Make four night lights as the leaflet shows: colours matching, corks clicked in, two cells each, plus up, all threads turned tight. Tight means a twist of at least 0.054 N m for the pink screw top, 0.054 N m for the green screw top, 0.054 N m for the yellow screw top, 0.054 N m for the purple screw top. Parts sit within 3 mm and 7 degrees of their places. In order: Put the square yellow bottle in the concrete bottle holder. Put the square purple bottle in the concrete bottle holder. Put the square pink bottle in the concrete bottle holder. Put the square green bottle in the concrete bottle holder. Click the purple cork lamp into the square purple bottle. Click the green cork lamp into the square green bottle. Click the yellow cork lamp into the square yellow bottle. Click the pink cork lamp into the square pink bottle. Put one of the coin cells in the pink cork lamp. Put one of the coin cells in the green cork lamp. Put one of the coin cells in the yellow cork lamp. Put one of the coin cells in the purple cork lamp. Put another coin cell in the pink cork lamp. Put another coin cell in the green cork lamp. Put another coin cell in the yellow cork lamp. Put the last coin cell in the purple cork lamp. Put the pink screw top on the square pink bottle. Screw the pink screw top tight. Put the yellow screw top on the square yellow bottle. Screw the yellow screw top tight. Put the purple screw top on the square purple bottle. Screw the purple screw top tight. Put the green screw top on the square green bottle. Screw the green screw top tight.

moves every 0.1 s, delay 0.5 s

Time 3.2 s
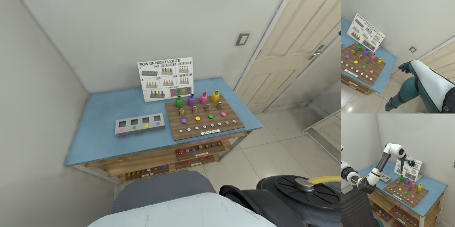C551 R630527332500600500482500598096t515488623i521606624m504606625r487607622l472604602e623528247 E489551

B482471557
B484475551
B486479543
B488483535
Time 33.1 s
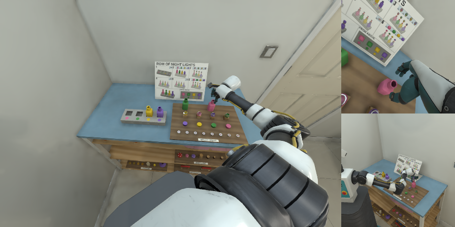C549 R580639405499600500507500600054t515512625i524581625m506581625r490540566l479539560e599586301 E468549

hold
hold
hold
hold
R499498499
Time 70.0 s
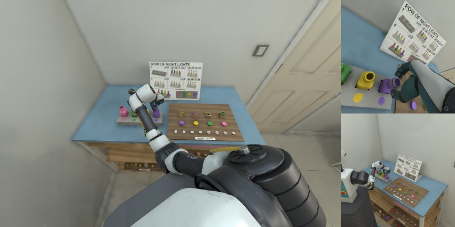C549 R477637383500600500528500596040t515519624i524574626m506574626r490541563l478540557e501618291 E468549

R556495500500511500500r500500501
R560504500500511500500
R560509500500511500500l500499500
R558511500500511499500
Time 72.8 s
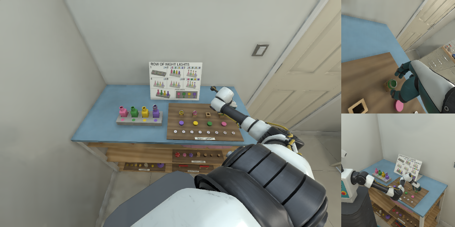C549 R596651386499600500588501548040t515519624i524574626m506575626r490540566l478539559e597595295 E468549

R498498500
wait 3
R499504500
R500510500
R499514500501501500500
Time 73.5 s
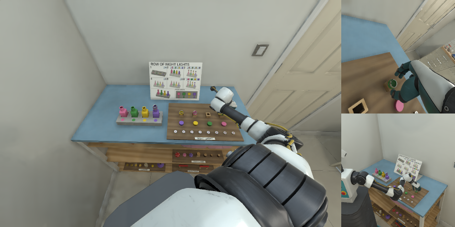C549 R596651387500600500587501548040t515519624i524574626m506575626r490540566l478539559e597595295 E468549

R499513499t500506500i500492500m500493500
R499509499t500512500i500487500m500487500
R500504499t500512500i500493500
Rt500504500i499494499
R499500499t502514495i498491497m499494496r500500499
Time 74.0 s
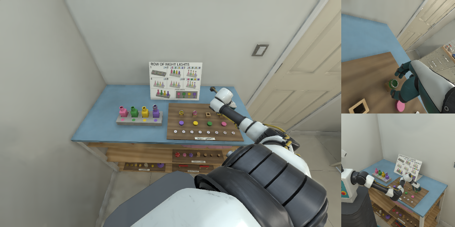C549 R596653387499600500588501548040t515519624i524574626m506575626r490540566l478539559e595598295 E468549

Rt503528489i498485494m499487493r500500497l501501498
Rt504534486i498483494m499485493
Rt504536485i497482494m500484493r500500497l501501497
Rt505538483i496480493m500482492r500500497
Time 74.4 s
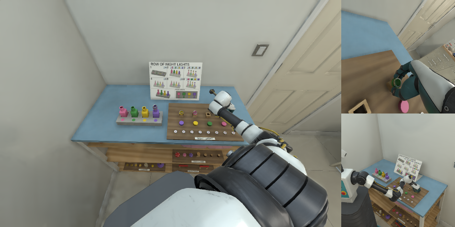C549 R596657387500600501588500548025t515526625i524565626m506566626r490540566l478539559e593601294 E468549

Rl500500498
R499495499t504534486i497481493m499484493r500500497l500500498
R499488499t504532487i498483493m498485493l500500498
R496475500500499499500t503530488i498484494m499486494r500501497l500501498
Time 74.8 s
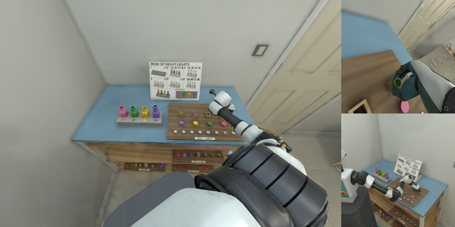C549 R596658387500600501588500548022t515527624i525564625m506565625r490540564l479539558e592602295 E468549

R490462502500498499500t503528490i497485495m499487495r500501497l500501498
R478459505500494500500t503527490i497486495l500501498
R464464508500487500500r500501498l500501498
R452474511499483500500m500488495
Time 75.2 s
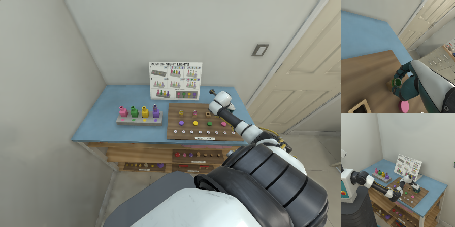C549 R596658387500600501588500548022t515528624i524564626m507565625r490540561l479540555e593601295 E468549

R445483514499482500500r500501499
R441489515500483500500
R440492515500482500500
R440492515500482500500
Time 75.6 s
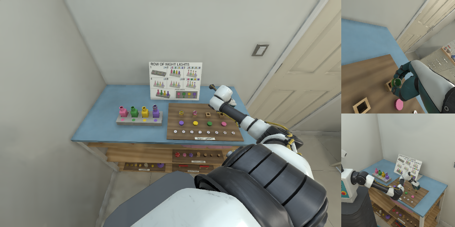C549 R593646388500600501586499550022t515527624i524564625m506565625r490541557l478541552e597594297 E468549

R441492514500482500500
R440493513501482500500
R440493512501481500500
R440493510500481500500
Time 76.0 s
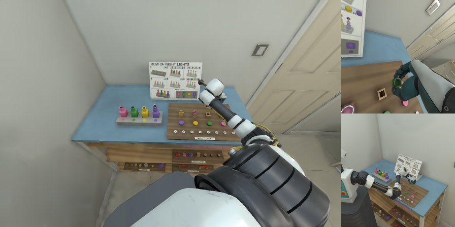C549 R573639393500600500573500569022t515528624i524564625m506566625r490542556l478542551e585605300 E468549

R439491508500481500500
R440492504500481500500
R440492502501481501500
R440492499501481501500
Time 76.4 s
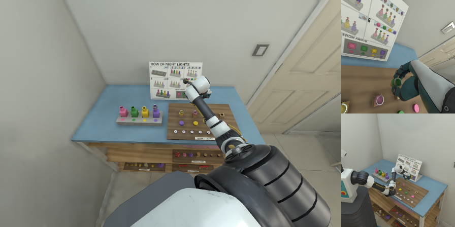C549 R553636397500600500556500583022t515528624i524564625m506566625r490542556l478542551e563615305 E468549

R440491498500480500500
R440491495500479500500
R440491492500479500500
R440492489501479501500
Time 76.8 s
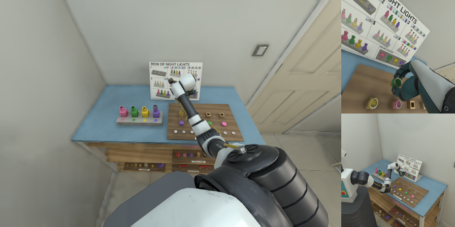C549 R530634402501600500533500594022t515528624i524564625m506566625r490542556l478542551e543617308 E468549

R441491487500480501500
R442492485500480500500
R442491484500480500500
R441492482500479500500
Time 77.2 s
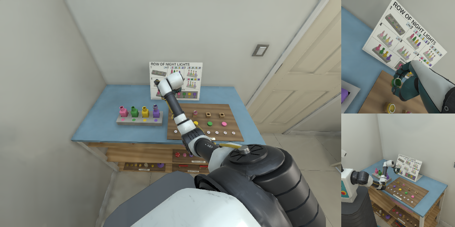C549 R507631402501600500507500600022t515528624i524564625m506566625r490542556l478542551e526616308 E468549

R442491481500480501500
R442492480500482501500
R442493481500485500500
R446494482501485500500
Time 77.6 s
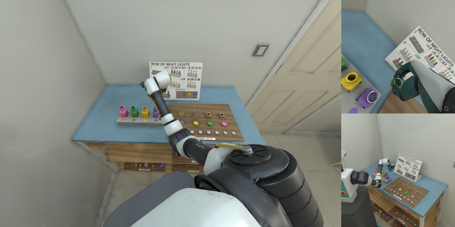C549 R481628397500600500476500597022t515528624i524564625m506566625r490542556l478542551e512614306 E468549

R453497484501483500500
R468502488500485501500
R483506494500491501500
R494507497500496501500
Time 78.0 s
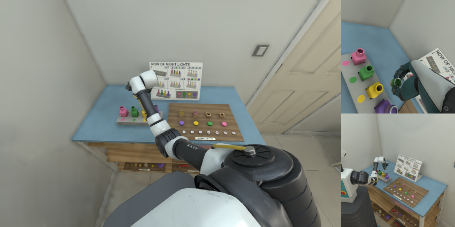C549 R458626390500600500451500587022t515528624i524564625m506566625r490542556l478542551e499609303 E468549

hold
hold
hold
hold
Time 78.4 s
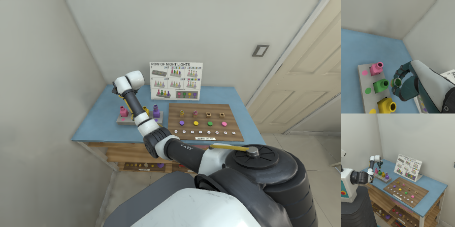C549 R440625385501600500434500575022t515528624i524564625m506566625r490542556l478542551e491603301 E468549

hold
hold
hold
R501499498
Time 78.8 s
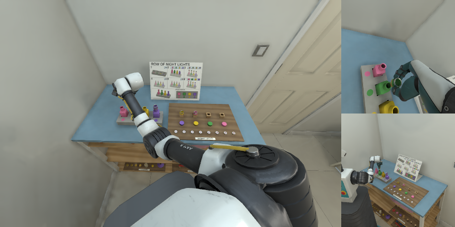C549 R438628384500600500431500573022t515528624i524564625m506566625r490542556l478542551e490604301 E468549

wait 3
R499504498
R498510497500499500500
R498516496
R499517497
R500516498
R501516498
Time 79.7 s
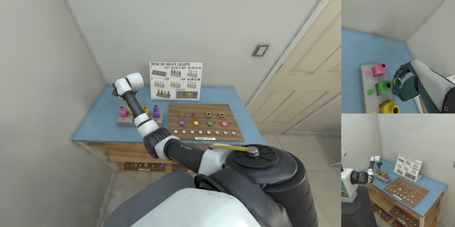C549 R439628384500600500431500573022t515528624i524564625m506566625r490542556l478542551e491604301 E468549

R500516499
R500516498499500499500t502528490i497485495m500487495r499501499
R501515498t503530489i497484495m500487495
Rt503532487i497483494m500486494
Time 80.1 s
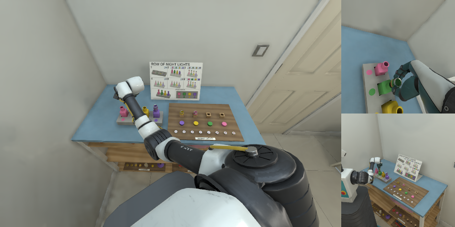C549 R438633384500600500431499572022t515528624i524564625m506566625r490542556l478542551e491605300 E468549

hold
R501507498
R501503498
R501499498
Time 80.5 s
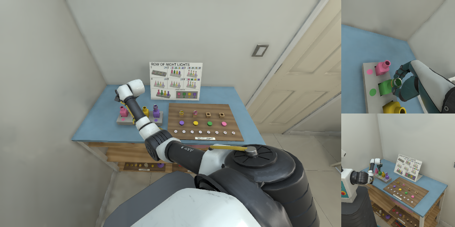C549 R437637385499600501431499572022t514527624i524564625m506565625r490542556l478542551e491606300 E468549

R501498498
hold
Rt504531488
R500499498
hold
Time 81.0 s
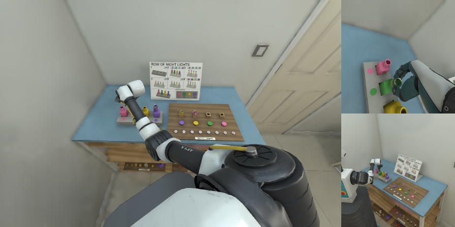C549 R438637384499600501431499572022t514528624i524564625m507565625r489543556l478542551e492606300 E468549

Ri497484495m499487495
hold
R500496499t504530489
R500492499
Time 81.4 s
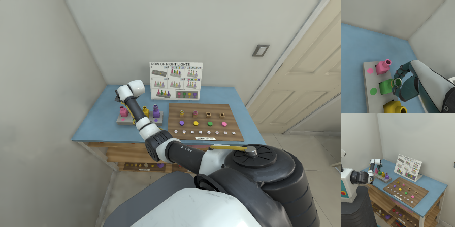C549 R438637384500600500431500572022t514527624i524564625m507565625r489543556l478542551e492606299 E468549

R500490499
R500491499t504528490i497484495
Ri497485495
Rm499487495
Rm499488495
Rt504527490
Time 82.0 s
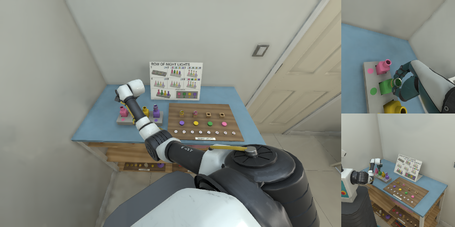C549 R438637384500600500431500572022t514527624i524564625m506566625r489543556l478542551e492606299 E468549

hold
R500498498
R500501498
R500504498t502521494i498489497m500491497
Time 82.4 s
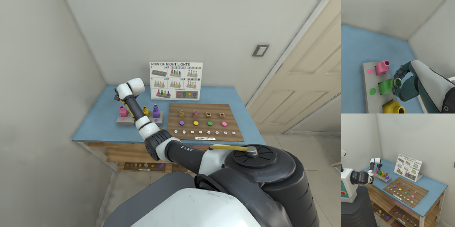C549 R438635384500600500431500572023t514527624i524564626m506566625r489543556l478542551e492606299 E468549

R500505498t501507498i499496499m500497499
R500503499t500499500i500501500m500501500
Rt500497500i500503500m500503500
Rt500496500i500505500m500505500
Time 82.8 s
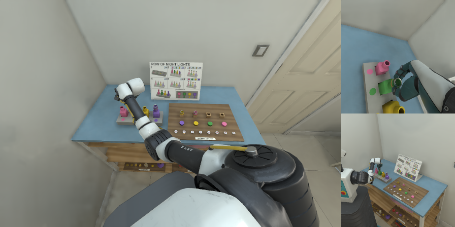C549 R438635384500600500431500572023t515527624i524564626m506565625r489543556l478542551e492606299 E468549

Rt500493500i500510500m500509500r500498504l501498504
Rt500495500i500507499m500506500r500499504l500499503
Rm500503500r500498507l501498506
Rt501500500l500500503
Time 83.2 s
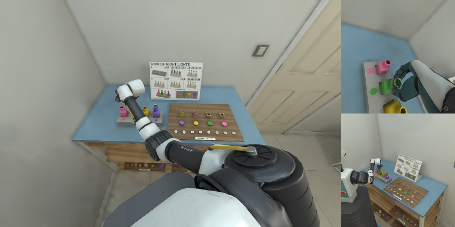C549 R438637384500600500431500572025t515526624i524565626m506566625r489543556l478542551e492606299 E468549

Ri500499500m501499500r500500504l500500503
R500494498i500500501m501500500r500500502l500500502
R500487498r500500502
R503474499
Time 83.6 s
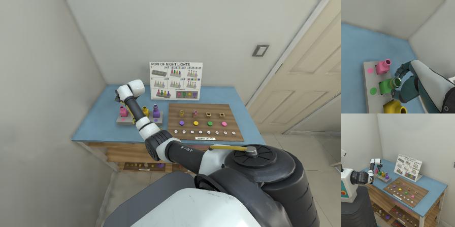C549 R438637384500600500431500572039t514520624i524574626m506574625r490541559l478540554e492606299 E468549

R509460499r500500502l501500501
R523457500
R541467501
R556485502
